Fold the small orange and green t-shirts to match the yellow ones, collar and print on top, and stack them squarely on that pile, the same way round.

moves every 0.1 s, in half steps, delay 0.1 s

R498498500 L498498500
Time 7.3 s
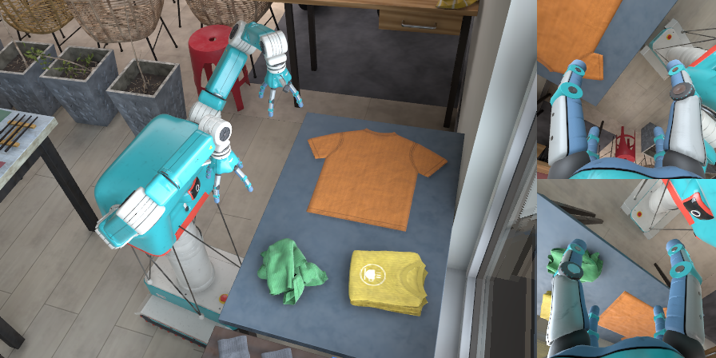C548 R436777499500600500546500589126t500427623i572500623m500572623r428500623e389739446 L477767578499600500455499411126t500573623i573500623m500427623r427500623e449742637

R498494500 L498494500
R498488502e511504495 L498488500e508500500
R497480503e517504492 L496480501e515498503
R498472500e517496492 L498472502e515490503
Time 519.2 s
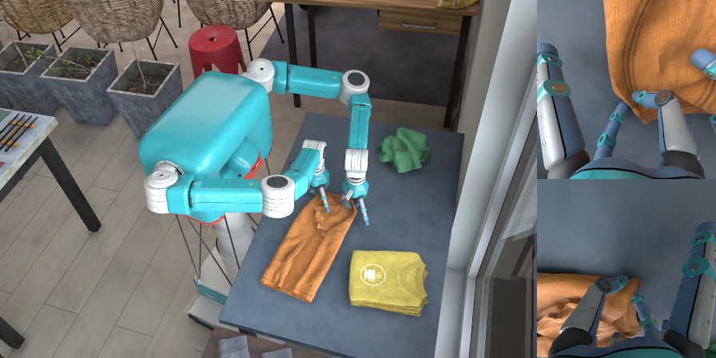C548 R502838534502600505596497529002t500494625i596500609m500509624r408500612e473762469 L534838519500600500404500471011t500520623i596500608m500496625r404500609e538771589

R498504501t500516490i498500502m500479487r497500498 Lt500480489i495500504m500528474r504500503
Rt500526479i495500504m500464471r499500500 Lt500471481m500535458r505500504
Rt500532470m500458457r503500502 Lt500471480i495500504m500534460r505500504
Ri495500504r506500505 L501504502i495500504r505500504
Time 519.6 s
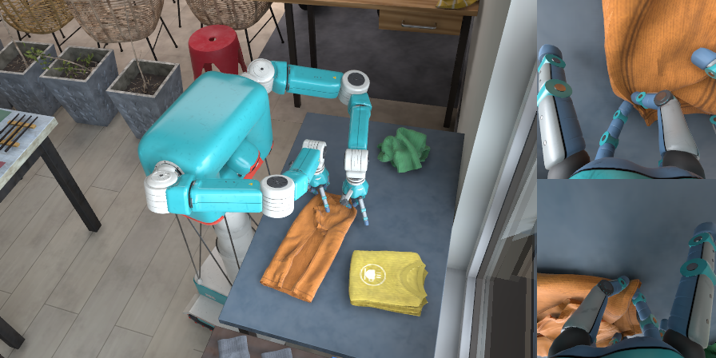C548 R502838534502600505596497529000t500496624i595500610m500510623r406500611e473762469 L534839519499600500404499471001t500517621i593500611m500503621r407500611e538771589

Ri495500504m500458458r506500504 Li495500504r505500504
Rt500531471i495500504r503500502 Li494500504r506500504
Ri494500504r503500502 Li494500504r506500504
R498504501i494500504r505500503 L501504502i494500504r506500504
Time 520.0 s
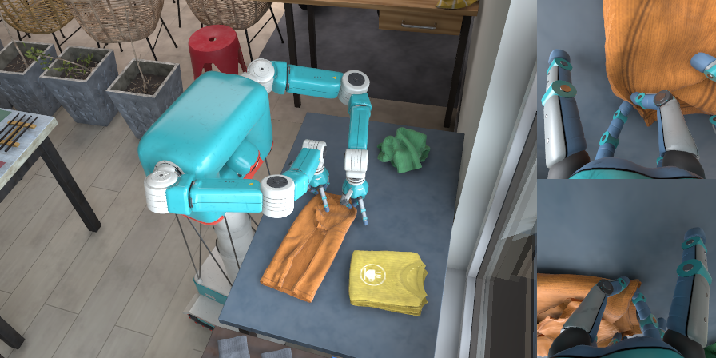C548 R502838534502600505596497529000t500496624i589500615m500509623r413500616e473762469 L534839519499600500404499471001t500517621i587500615m500503621r413500616e538772589

Ri495500503 Li494500503r506500503
Ri495500503r505500503 Li495500503r505500503
Rr505500503 Li496500502
Ri497500502r506500503 L501506502i496500502r504500502
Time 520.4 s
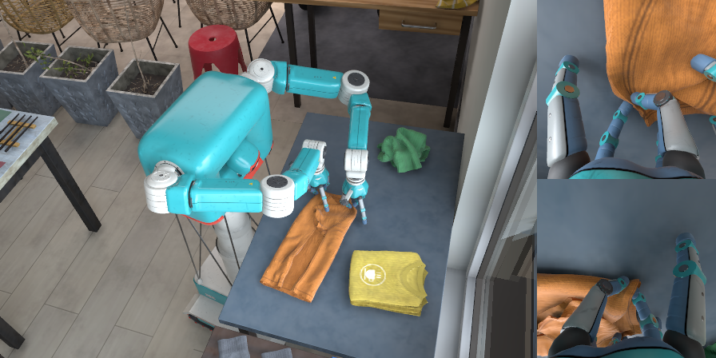C548 R502838534502600505596497529000t500496624i581500619m500509623r414500617e473762469 L534839519499600500404499471001t500517621i580500620m500503621r420500620e538772589

Ri497500501 Li497500501r502500501
Ri498500501r506500503 L501504502
Rr506500503 Li498500501r501500500
R498502501i498500501
Rr506500503 Lr502500500
R498504501i499500500 Lr502500501
Ri499500500r506500503
Ri499500500
Ri498500501
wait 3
R500498500500500500500
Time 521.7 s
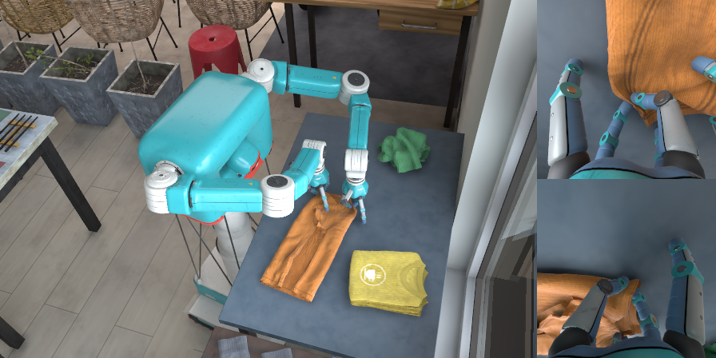C548 R502838534502600504596497529000t500496624i575500622m500509623r417500618e473762469 L534839519499600500404499471001t500517621i575500622m500503621r425500622e538772589

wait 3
R500498500500500500500
hold
hold
Rr504500502
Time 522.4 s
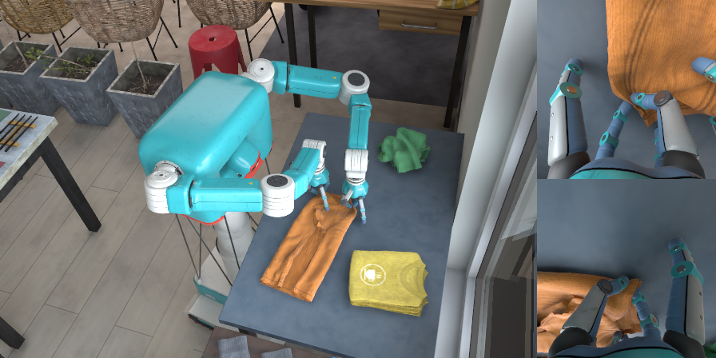C548 R503838533502600503596497529000t500496624i575500622m500509623r419500619e473761470 L534839519499600500404499471001t500517621i575500622m500503621r425500622e538772589

hold
Rt500526477i504500498m500464467r501500501
Rt500506491i512500494m500485487r493500496
Rt500485499i515500492m500509499r487500492
Rt500481500i516500489m500517501r487500491
Rt500479501i510500492m500520502r488500491
Rt500489501i507500494m500513502r495500496
